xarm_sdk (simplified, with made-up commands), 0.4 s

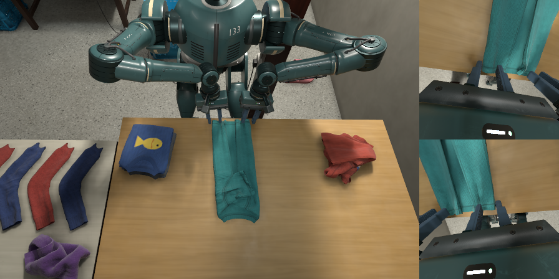R 324 1 37, 25 14 -96, 6 -99 -13, 30. L 324 132 38, 26 -14 -95, -1 -99 15, 32. Base. Camera 804 -35 859, -43 2 -90, 1 100 2
right.set_servo_cartesian([323.8, 0.6, 37.5, -172.3, -14.6, 1.5])
right.set_gripper_position(232)
left.set_servo_cartesian([324.2, 131.7, 38.0, 171.2, -15.0, 1.8])
left.set_gripper_position(244)
base.move(0.0, 0.0, 0.0)

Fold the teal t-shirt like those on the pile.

right.set_servo_cartesian([324.4, 1.0, 31.1, -172.3, -14.6, 1.8])
left.set_servo_cartesian([324.2, 131.7, 31.5, 171.2, -15.0, 1.8])
